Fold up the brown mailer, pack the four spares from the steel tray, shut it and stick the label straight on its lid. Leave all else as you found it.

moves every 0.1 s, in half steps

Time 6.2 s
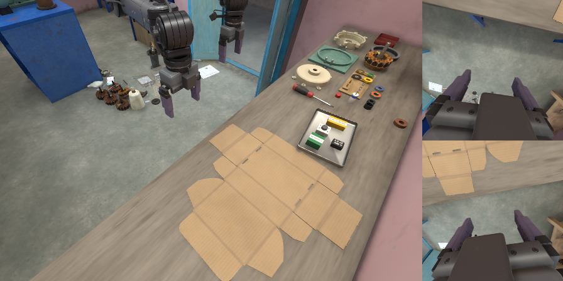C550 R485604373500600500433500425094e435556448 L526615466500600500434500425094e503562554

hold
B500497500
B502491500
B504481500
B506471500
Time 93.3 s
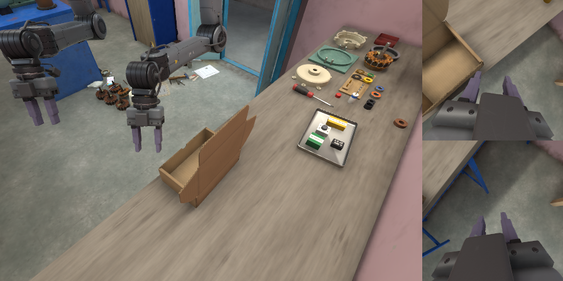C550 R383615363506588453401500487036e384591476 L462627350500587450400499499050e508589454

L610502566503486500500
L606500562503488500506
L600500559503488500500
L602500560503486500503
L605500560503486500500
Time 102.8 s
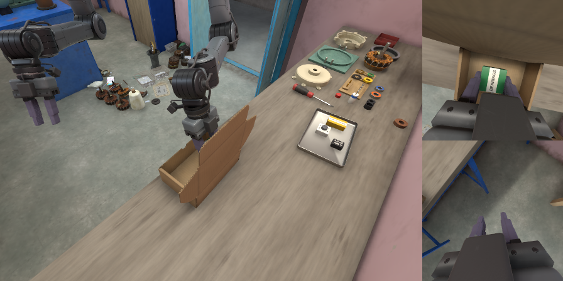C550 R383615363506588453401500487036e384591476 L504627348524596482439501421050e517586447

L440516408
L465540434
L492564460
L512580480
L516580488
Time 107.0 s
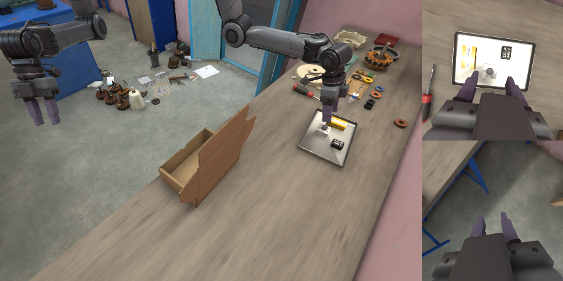C550 R384615363507588453401501487036e384591476 L618633396527594480440500420062e531584460

L506540497
L499514496
hold
hold
hold
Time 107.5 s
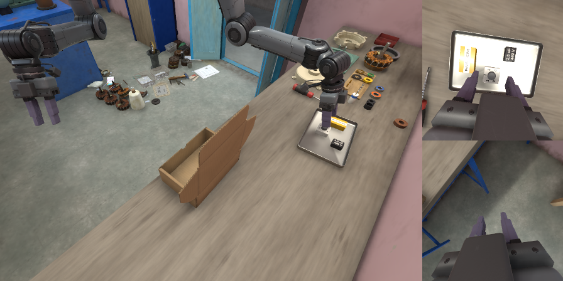C550 R384615363506588453401500487036e384591476 L619639396527594480440500420062e533584461

hold
L500500497
hold
hold
hold
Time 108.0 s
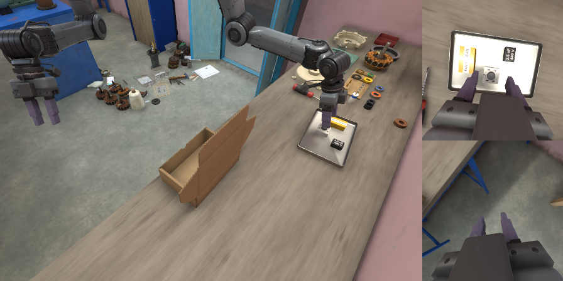C550 R383615363506588453401500487036e384591476 L619639396527594480440500420062e533584461

L499526499500496500500
L500552497500494500497
L500558500
L501548501
L500528503500500500497
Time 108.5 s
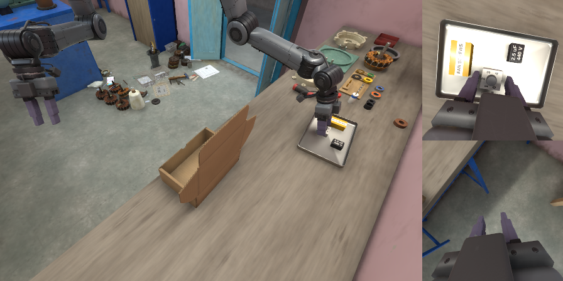C550 R383615363506588453401500487036e384591476 L619651396528594481442500418057e535583462

L499510501
L500500500500500500497
L500500500
L500500500500500500497
hold
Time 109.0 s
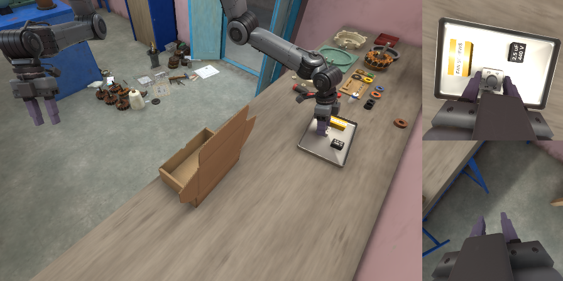C550 R383615363506588453401500487036e384591476 L619651396528594481442500418051e535583462

L500500500500500500497
hold
L500500500500500500497
hold
L500500500500500500497
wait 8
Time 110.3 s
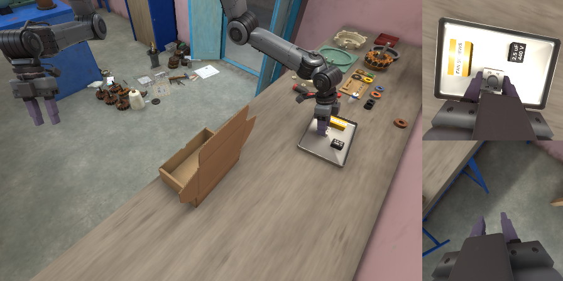C550 R383615363506588453401500487036e384591476 L619651396528594481442500418045e535583462

L500460500
L496424501
L475414499
L445428500
L408456499
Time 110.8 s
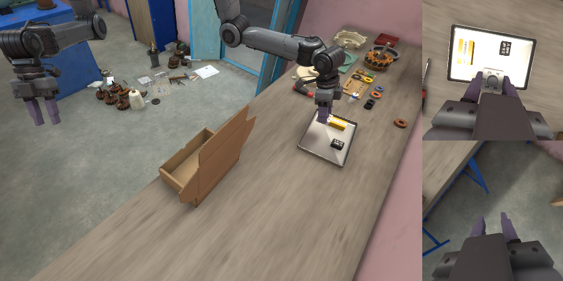C550 R384615363506588453401500487036e384591476 L611633396528594480443500418045e528586462

L383480502501502501500
L371490501
L371490501501502501500
L373490500
L373490500500502503500
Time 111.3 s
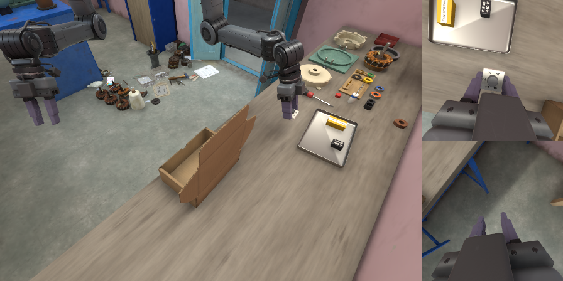C550 R383615363506588453401500487036e384591476 L576630396527594481441501419045e509591476

L371490501
L371490498
L371492493501502501500
L375492482
L379494460501502504500
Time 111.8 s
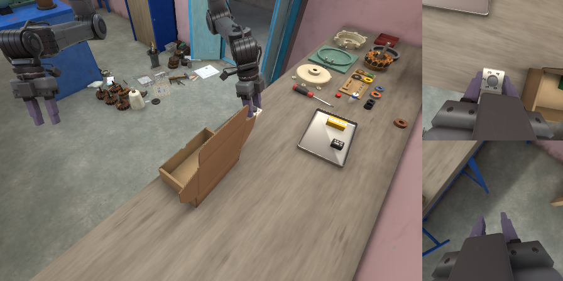C550 R383615363506588453401500487036e384591476 L542627393526595481440501420045e513588492

L387496442
L394498424
L406500413501502501500
L409500407
L410498406
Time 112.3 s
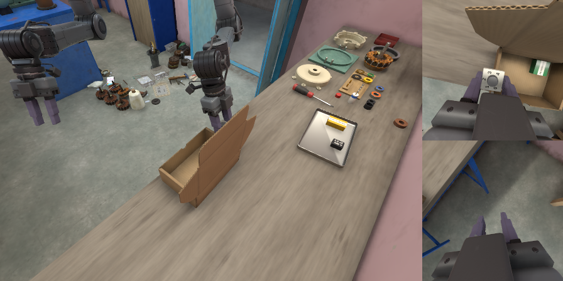C550 R383615363506588453401500487036e384591476 L515627371525595482439501421045e523588471

L413498406500502503500
L414498407
L412502407
L416508412
L438536435
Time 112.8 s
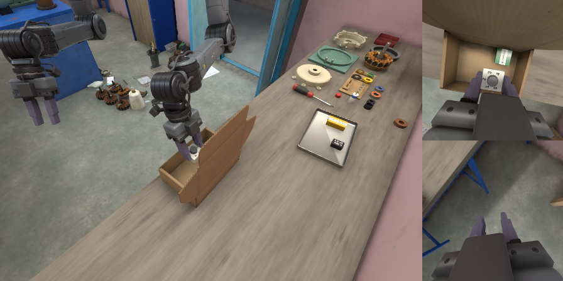C550 R383615363506588453401500487036e384591476 L492628346524595482439500421045e514584441

L463566461500502503500
L483586485
L494588497
L501574501e503496494
L503554503500500500513e504496493
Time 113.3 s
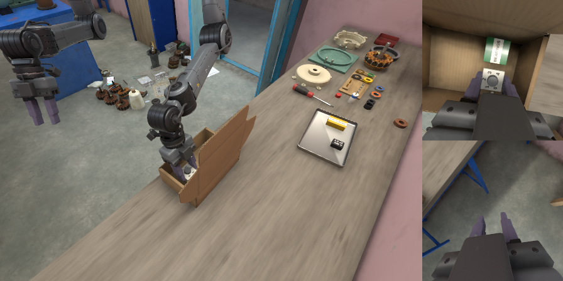C550 R383615363506588453401500487036e384591476 L489649342523596482438500421045e510582435

L504528502e501498499
L500510500
hold
hold
hold
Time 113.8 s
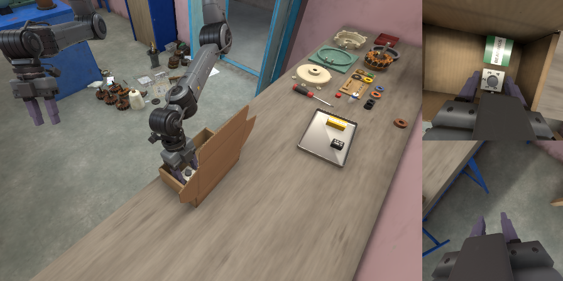C550 R383615363506588453401500487036e384591476 L489652342523596482438500421058e510582434

hold
hold
L500458500
L500418500
L500404500
L506408506
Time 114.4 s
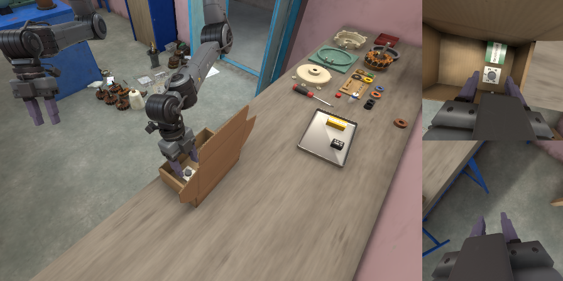C550 R383615363506588453401500487036e384591476 L489638342523596482438500422058e510582436

L523420525
L546440548499498499497
L566472572
L579496585
L584506591501498499500
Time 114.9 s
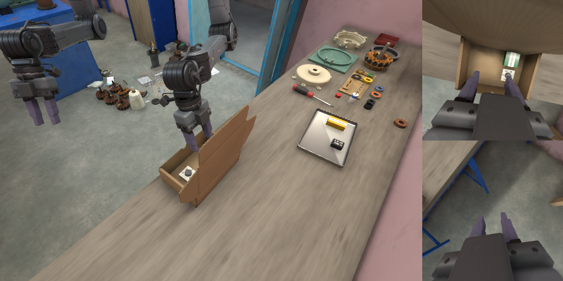C550 R383615363506588453401500487036e384591476 L502625357523595481439499421055e517587452

L584508591
L584508588500496497500
L583506587499496499497
L583506587
L584506585501498499500
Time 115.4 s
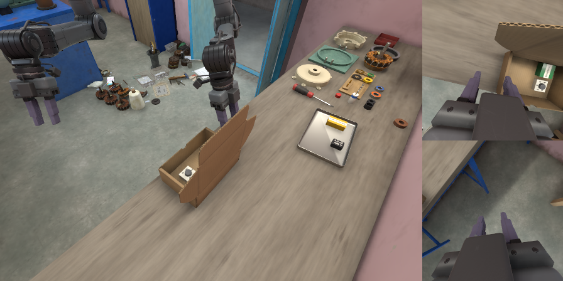C550 R384615363506588453401500487036e384591476 L525626381524595481440499420052e520588481

L593506574500498497500
L603504562
L611504546500496497500
L615504531
L618504517499498499500
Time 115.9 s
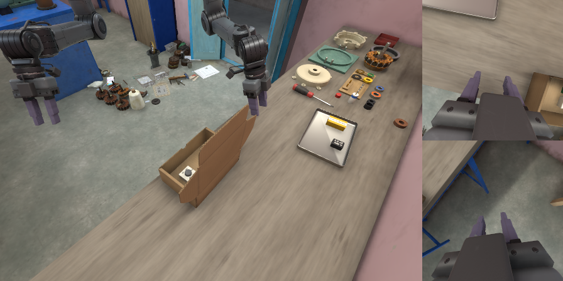C550 R383615363506588453401500487036e384591476 L554627398526595482442500418052e507589490

L620504510499498499500
L621504508500496497500
L623502507
L623500507499498499500
L620502507499498499500
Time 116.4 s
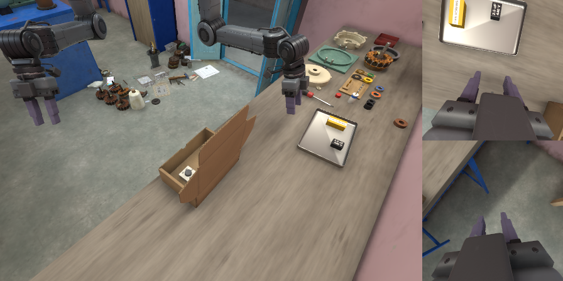C550 R383615363506588453401500487036e384591476 L587629401527595482444500417052e507591472

L622502506
L623500507500496497500e584482461
L623500507e590476470
L621502508499498499500e591468471
L614508507499498499500
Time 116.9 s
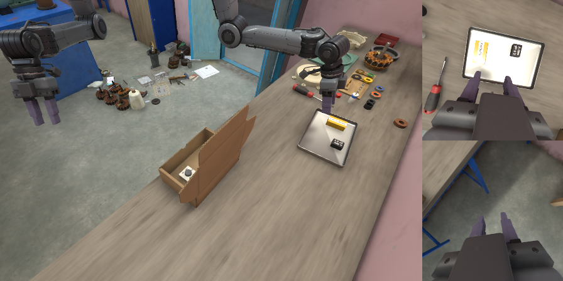C550 R384615363506588453401500487036e384591476 L621630404528594482446500416052e529585461

L606516507499498499500
L571536504499498499500
L531550501
L503540500
hold
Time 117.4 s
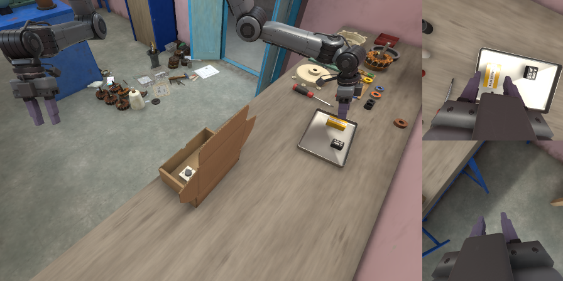C550 R383615363506588453401500487036e384591476 L636639406529594482447500415052e543579459

hold
hold
hold
hold
hold
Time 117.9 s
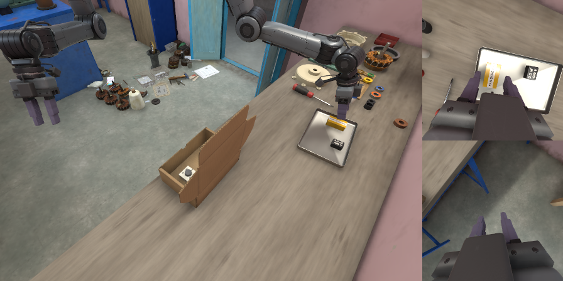C550 R383615363506588453401500487036e384591476 L636639406529594482447500415052e543579460

L500500497
hold
hold
hold
L499528499500506500500
L497554497500510500497
